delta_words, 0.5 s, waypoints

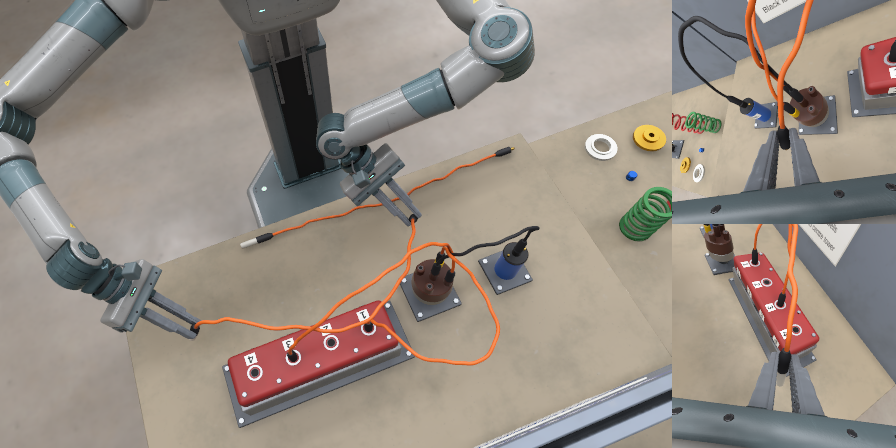R -363 1017 277, 58 78 -24, -25 -11 -96, 17. L 96 1017 517, 59 75 -31, -77 41 -49, 17. Base. Camera 1260, -6 90 44, 100 7 0

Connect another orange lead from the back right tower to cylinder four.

R right 67 down 8 near 50 tipnear 1 cw 7 tipright 20 close 17 L left 15 down 26 near 91 tipnear 26 ccw 23 tipleft 1 close 17 B500500500
